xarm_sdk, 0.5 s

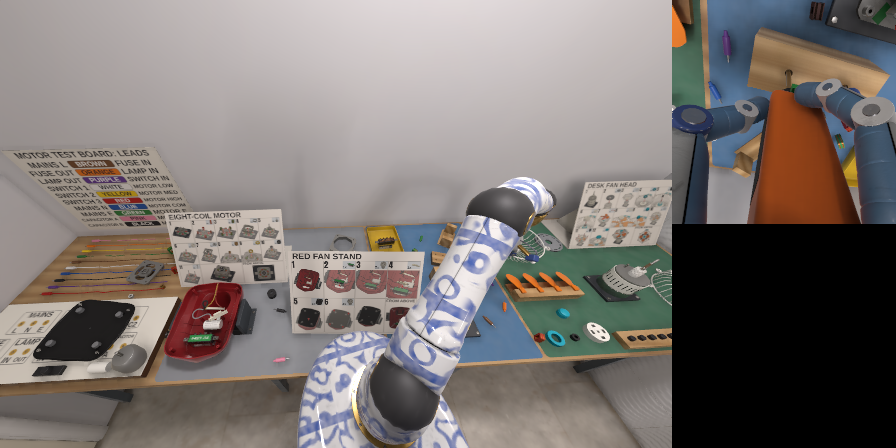R 333 -504 981, 3 1 -100, 48 88 2, 35, tips 0 -20 144, 26 3 145, -23 19 144. Base. Head -15 45. Camera 18 130 1612, 68 -18 -71, -26 -97 0
arm.set_servo_cartesian([332.9, -504.2, 981.2, 178.8, 1.3, 151.3])
arm.set_gripper_position(208)
arm.move_thumb(0.0, -20.2, 144.3)
arm.move_index(26.3, 2.8, 144.8)
arm.move_middle(-22.8, 18.8, 144.3)
base.move(0.0, 0.0, 0.0)
head.move(-15.1, 45.1)

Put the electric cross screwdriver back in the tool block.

arm.set_servo_cartesian([333.5, -504.7, 941.4, 178.9, 1.4, 151.3])
arm.set_gripper_position(119)
arm.move_thumb(-0.5, 0.2, 133.0)
arm.move_index(-7.9, -9.5, 124.0)
arm.move_middle(4.9, 3.4, 127.8)
base.move(0.1, 0.1, 0.0)
head.move(-14.9, 45.0)
